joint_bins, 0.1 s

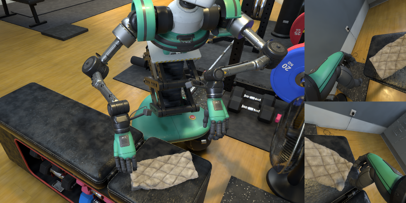R joints 36 50 -16 98 44 -64 21, 600 -343 559, -10 7 -99, 99 -3 -11, 39, tips 15 20 124, 21 74 125, 4 74 125, -12 73 122, -28 76 109. L joints 92 26 -86 105 36 -79 82, 570 -27 630, -4 -7 -100, -100 4 4, 52, tips 15 -13 124, 21 -80 125, 4 -80 125, -13 -81 121, -28 -83 109. Torso joints 57. Camera 1169 -402 1268, -78 19 -59, 23 97 1

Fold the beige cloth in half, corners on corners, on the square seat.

129 123 124 122 123 131 129 85 128 129 128 128 127 128 128 128 128 128 128 128 128 128 128 128 128 128 128 128 128 128 137 128 128 128 128 128 128 128 128 128 128 128 128 128 128 128 128
